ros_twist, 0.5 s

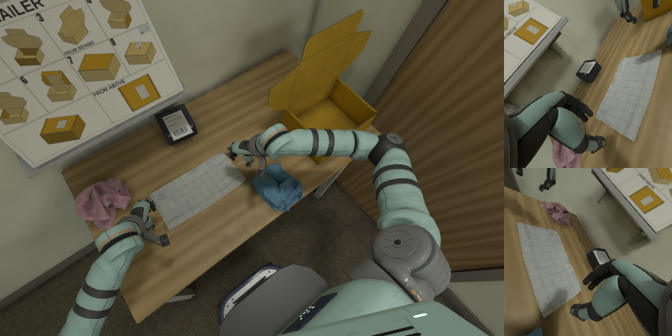R 496 -188 162, 0 0 -100, 91 41 0, 37, tips 13 15 105, 18 64 106, 3 64 105. L 499 121 162, 1 0 -100, -90 43 -1, 37, tips 13 -14 105, 18 -64 105, 3 -64 105. Base. Camera 196 24 897, 32 -28 -91, -60 -80 3

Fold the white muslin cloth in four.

right_twist: {linear: {x: 0.029, y: 0.074, z: 0.017}, angular: {x: 0.00, y: 0.01, z: 0.35}}
right_gripper: {position: 0.021}
right_thumb: {thumb_x: 0.001, thumb_y: 0.012, thumb_z: -0.003}
right_index: {index_x: 0.000, index_y: -0.009, index_z: -0.001}
right_middle: {middle_x: 0.000, middle_y: -0.006, middle_z: 0.000}
left_twist: {linear: {x: 0.002, y: -0.007, z: 0.018}, angular: {x: 0.00, y: 0.00, z: -0.39}}
left_gripper: {position: 0.021}
left_thumb: {thumb_x: 0.000, thumb_y: -0.011, thumb_z: -0.002}
left_index: {index_x: 0.000, index_y: 0.008, index_z: -0.001}
left_middle: {middle_x: 0.000, middle_y: 0.005, middle_z: -0.001}
cmd_vel: {linear: {x: 0.000, y: 0.000}, angular: {z: 0.000}}
